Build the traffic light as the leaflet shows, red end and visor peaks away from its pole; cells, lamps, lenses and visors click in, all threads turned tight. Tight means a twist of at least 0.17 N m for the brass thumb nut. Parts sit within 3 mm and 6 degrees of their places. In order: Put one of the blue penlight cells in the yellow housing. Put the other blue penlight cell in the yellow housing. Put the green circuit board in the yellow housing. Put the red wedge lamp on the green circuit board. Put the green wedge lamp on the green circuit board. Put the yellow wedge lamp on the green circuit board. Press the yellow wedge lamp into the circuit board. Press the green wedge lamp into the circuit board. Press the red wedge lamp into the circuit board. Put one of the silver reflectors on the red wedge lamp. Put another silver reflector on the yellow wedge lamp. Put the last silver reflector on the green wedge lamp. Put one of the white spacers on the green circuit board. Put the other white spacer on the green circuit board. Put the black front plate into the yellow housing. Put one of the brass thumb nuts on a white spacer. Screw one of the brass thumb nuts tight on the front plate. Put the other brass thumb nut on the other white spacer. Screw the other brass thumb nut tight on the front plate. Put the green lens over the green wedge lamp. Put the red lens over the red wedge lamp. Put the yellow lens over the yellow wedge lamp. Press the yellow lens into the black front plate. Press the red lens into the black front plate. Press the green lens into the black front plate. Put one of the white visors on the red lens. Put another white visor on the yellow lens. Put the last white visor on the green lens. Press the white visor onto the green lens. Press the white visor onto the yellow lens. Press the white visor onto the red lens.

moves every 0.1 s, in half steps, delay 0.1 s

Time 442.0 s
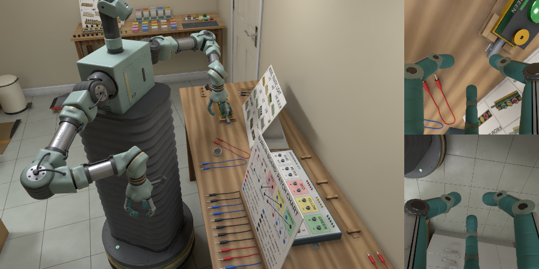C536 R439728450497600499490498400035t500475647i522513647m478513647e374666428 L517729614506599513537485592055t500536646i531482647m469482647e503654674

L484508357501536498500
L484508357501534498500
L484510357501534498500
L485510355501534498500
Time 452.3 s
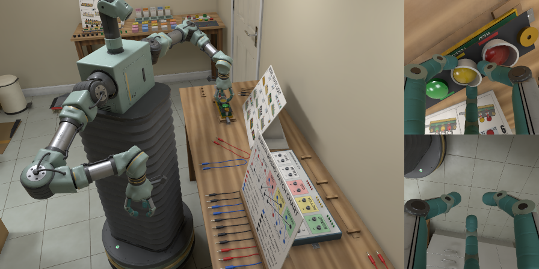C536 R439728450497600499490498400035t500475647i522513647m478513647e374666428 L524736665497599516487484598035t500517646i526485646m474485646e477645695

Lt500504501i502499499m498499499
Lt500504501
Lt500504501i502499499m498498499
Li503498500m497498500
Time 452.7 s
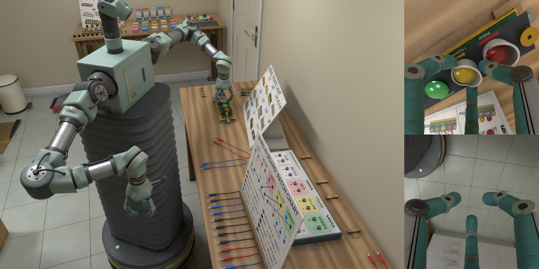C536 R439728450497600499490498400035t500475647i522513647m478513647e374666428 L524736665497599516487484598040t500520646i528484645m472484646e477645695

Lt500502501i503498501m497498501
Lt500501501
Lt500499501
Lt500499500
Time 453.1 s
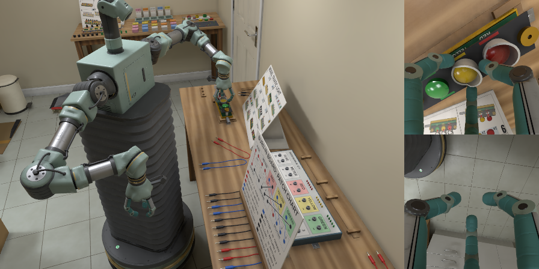C536 R439728450497600499490498400035t500475647i522513647m478513647e374666428 L524736665497599516487484598045t500520647i531482646m469482646e477645695

Lt500499500
Lt500500499
hold
hold
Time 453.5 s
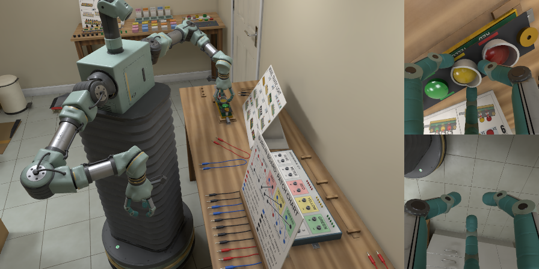C536 R439728450497600499490498400035t500475647i522513647m478513647e374666428 L524736665497599516487484598044t500518647i531482646m469482647e477645695

L498498499
L498494499t500513500i497502500m503502500
L498476499t500517500i500499500m501500500
L500452500497502500500t500517501i500499500m500499500
L503426500493524502500m499499500
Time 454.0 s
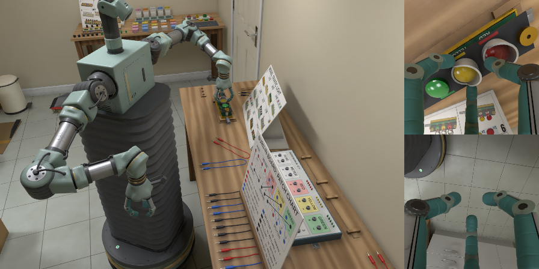C536 R439728450497600499490498400035t500475647i522513647m478513647e374666428 L524735665497599516487484598051t500532646i530483646m470483647e477645695

L507412498488550503500t500502500
L512418494482578504500
L513434493479596504500
L513456493480592503500
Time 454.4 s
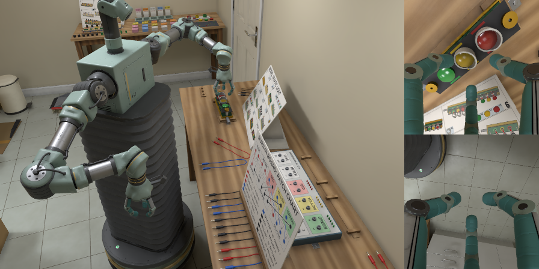C536 R439728450497600499490498400035t500475647i522513647m478513647e374666428 L525723664499600510512491599055t500536646i531482646m469482647e472642697

L511470496483578502500
L508482496488552499500
hold
hold
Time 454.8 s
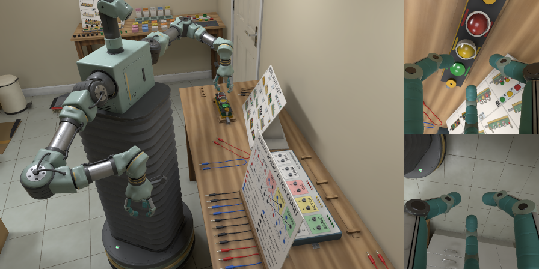C536 R439728450497600499490498400035t500475647i522513647m478513647e374666428 L527719663500600501549499587055t500536646i531482646m469482647e470640698

hold
hold
L497498500
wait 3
L496498502
hold
hold
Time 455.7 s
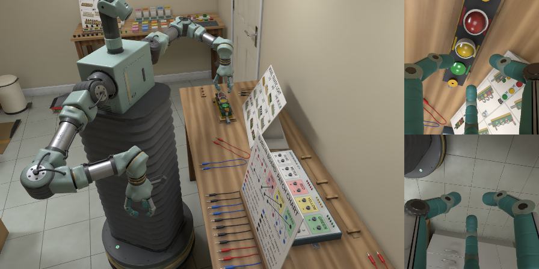C536 R439728450497600499490498400035t500475647i522513647m478513647e374666428 L527719663501600500551499586055t500536646i531482646m469482647e469640699

hold
B500501500
B497506500
B491515500
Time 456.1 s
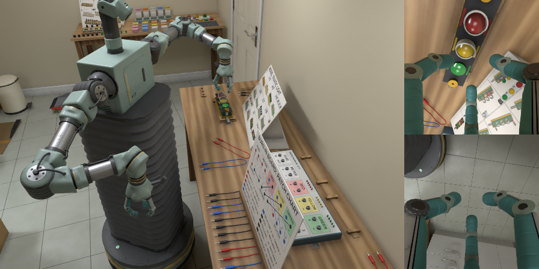C536 R439728450497600499490499400035t500475647i522513647m478513647e374666428 L527719664501600500551499586055t500536646i531482646m469482647e469640699

B484527500
B479538500
B474547500
B470554500
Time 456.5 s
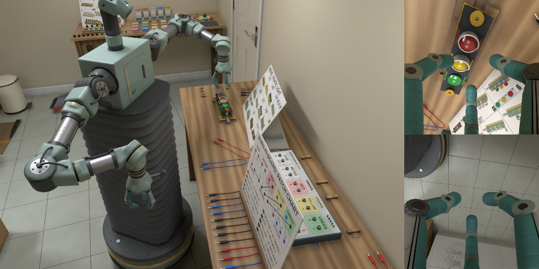C536 R437729463497600499490499400035t500475647i522513647m478513647e372666438 L525718676501600501551499586055t500536646i531482646m469482647e467640710

B467559500
B466561501
B466560501
B467557500
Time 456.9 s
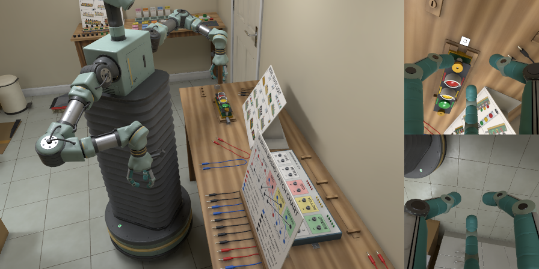C536 R434728490497600499490498400035t500475647i522513647m478513647e369666464 L522719704501600500551499586055t500536646i531482646m469482647e464640735

B470552500
B474546500
B479537500
B485526500
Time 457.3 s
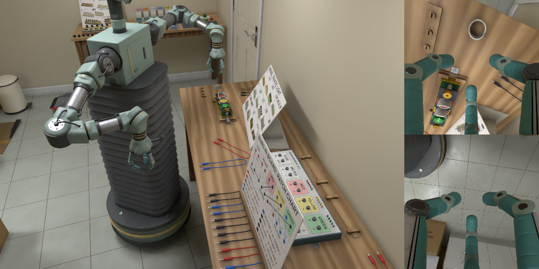C536 R431728514497600498491498400035t500475647i522513647m478513647e366666489 L519719728501600500551500586055t500536646i531482646m469482647e461640760

B492514500
hold
hold
hold
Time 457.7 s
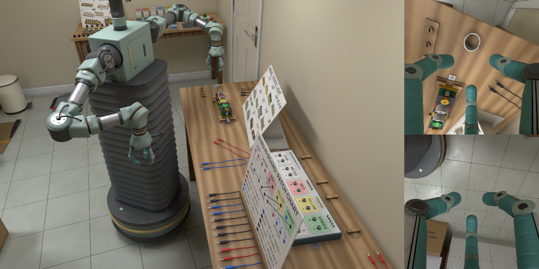C536 R430728520497600499491498400035t500475647i522513647m478513647e365666497 L518719733501600500551499586055t500536646i531482646m469482647e460640768

hold
hold
hold
hold
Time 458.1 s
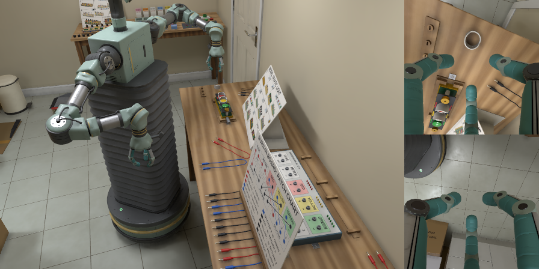C536 R430728519497600499490499400035t500475647i522513647m478513647e365666497 L518719733501600501551499586055t500536646i531482646m469482647e460640768

hold
hold
L498500499500516500500
L497504500497534500500
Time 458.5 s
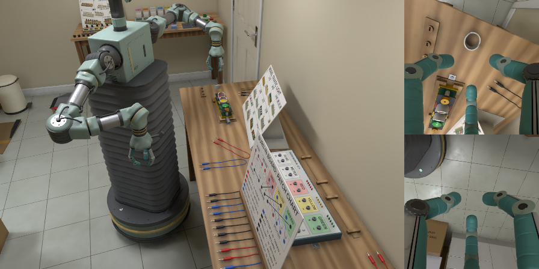C536 R430728519497600499490498400035t500475647i522513647m478513647e365666497 L518719733501600500551499586055t500536646i531482646m469482647e460640768

L497512500497562500500
L499518502494584501500
L499522502494602501500
L500522500494610501500
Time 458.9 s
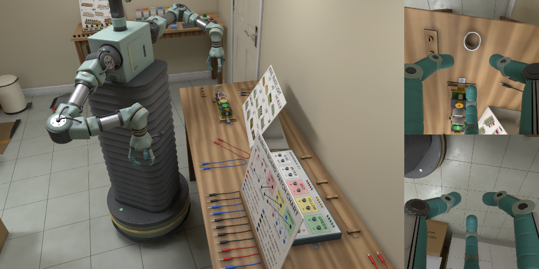C536 R430728519497600499490498400035t500475647i522513647m478513647e365666497 L518721733500600498575501566055t500536646i531482646m469482647e460640768

L498524499494614498500
L498524499492616497500
L497524500492618497500
L499524502491618495500
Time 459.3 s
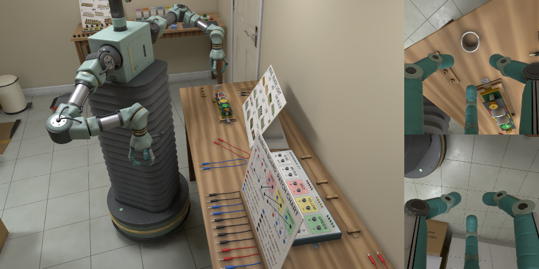C536 R430728519497600499490498400035t500475647i522513647m478513647e365666497 L518725733499600495599502513055t500536646i531482646m469482647e461640767

L500524500491618495500
L500524500490616493500
L500524500490616493500
L500524500489616491500
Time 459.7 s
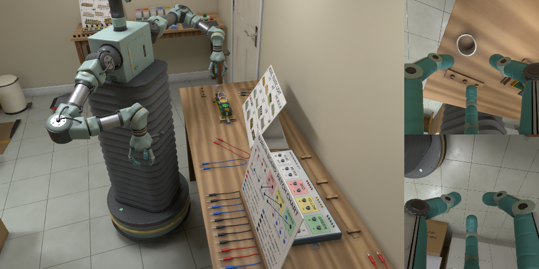C536 R430728519497600499490498400035t500475647i522513647m478513647e365666497 L519729733497600492589499454055t500536646i531482646m469482647e463641767

L500524500490618490500
L498524499489618489500
L498524499489616489500
L497524500489616489500
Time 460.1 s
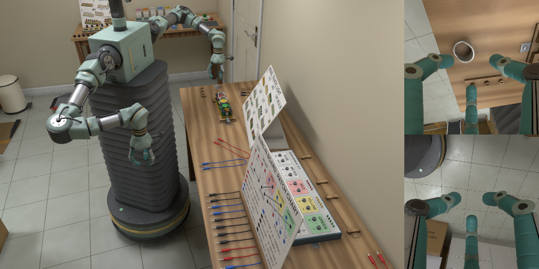C536 R430728519497600499490498400035t500475647i522513647m478513647e365666497 L519733733496599489546492412055t500536646i531482646m469482647e464642766

L500522500487614487500
L499522502488608486500
L500518500490592487500
L497514500493574490500
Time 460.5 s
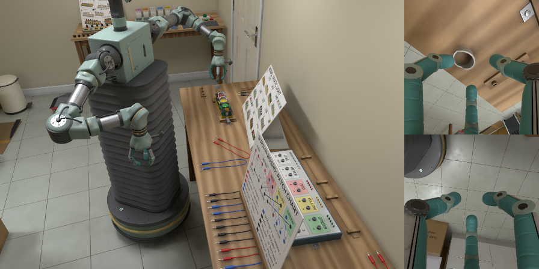C536 R430728519497600499490498400035t500475647i522513647m478513647e365666497 L519737733494599485489485402055t500536646i531482646m469482647e466644766

L498508499495548494500
hold
hold
hold
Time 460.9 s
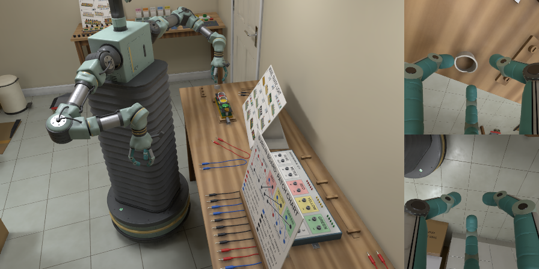C536 R430728519497600499490498400035t500475647i522513647m478513647e365666497 L519739733493598484463483409055t500536646i531482646m469482647e466644765

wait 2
L492512501
L486526502
L486542502
L489548501
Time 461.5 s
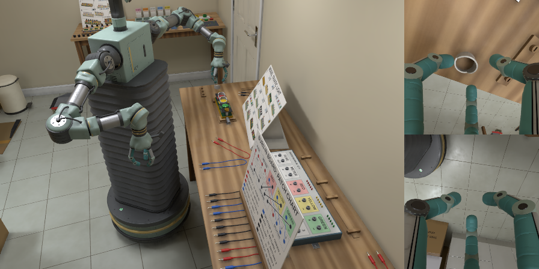C536 R430728519497600499490498400035t500475647i522513647m478513647e365666497 L518740733494598484463483409055t500536646i531482646m469482647e467645765

L494550501
L497548500
L498534499
hold
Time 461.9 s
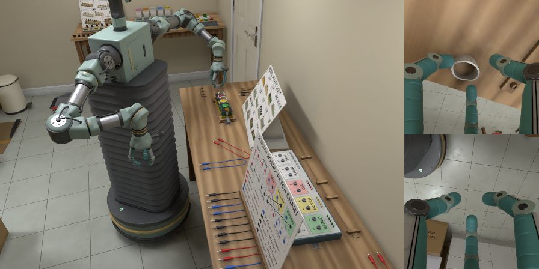C536 R430728519497600499490498400035t500475647i522513647m478513647e365666497 L517748733493598484463482409055t500536646i531482646m469482647e469648764

L497506500
hold
hold
hold
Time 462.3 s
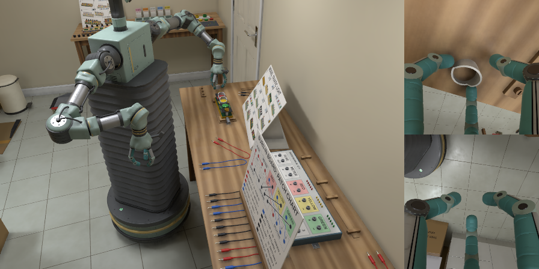C536 R430728519497600499490498400035t500475647i522513647m478513647e365666497 L517750733493598484463483409055t500536646i531482646m469482647e469649763

Lt500496500i497502500m503502500
Lt500495500i496503500m504503500
Lt500495500m504503500
Lt500495500i496502500m504503500
Lt500495500i496502500m504502500
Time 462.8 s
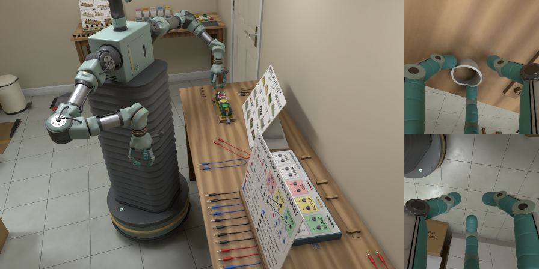C536 R430728519497600499490498400035t500475647i522513647m478513647e365666497 L517750733493598484463483409047t500532646i528484646m472484647e470649763

Lt500495500i500499500m500499500
Lt500495500i501499500m500499500
Lt500495500
Lt500495500
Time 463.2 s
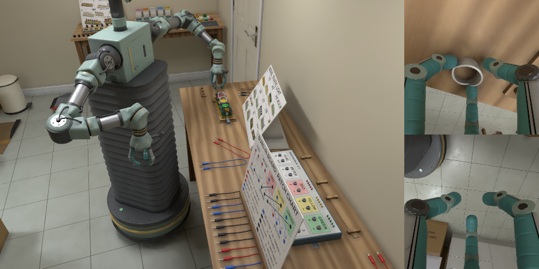C536 R430728519497600499490498400035t500475647i522513647m478513647e365666497 L517750733493598484463483409043t500525646i528484647m473485647e470649763

Lt500495500
Lt500496500
Lt500496500
Lt500499500m501501500
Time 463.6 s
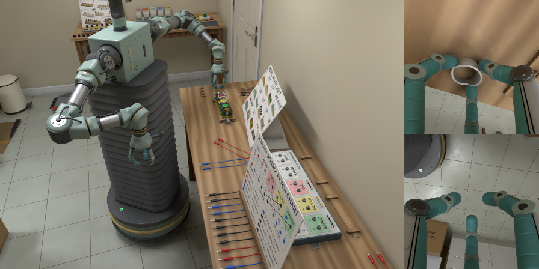C536 R430728519497600499490498400035t500475647i522513647m478513647e365666497 L517750733493598484463483409039t500519647i528484647m473484647e470649763

Lt500498498i494503498m506504498
Lt500495498i491506497m510506497
Lt500495498i491505497m509505497
Li492504498m508503497
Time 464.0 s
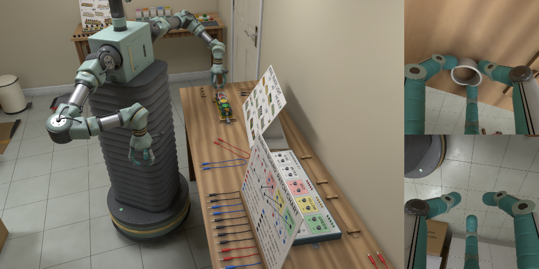C536 R430728519497600499490498400035t500475647i522513647m478513647e365666497 L517750733493598484463483409036t500518646i527485646m474486647e469649763

hold
L498494499
L498476499
L499454494502494501500
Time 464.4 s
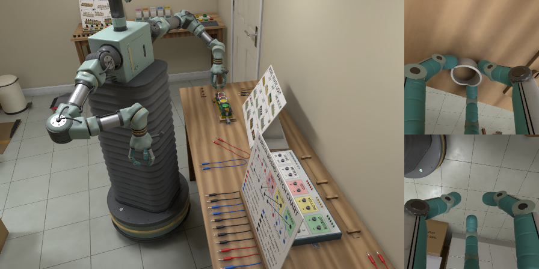C536 R430728519497600499490498400035t500475647i522513647m478513647e365666497 L517750733493598484463483409036t500518646i527485646m475486646e469649763

L500438474506468505500
L502434448510436510500
L505438425514406511500
L506446411516390512500
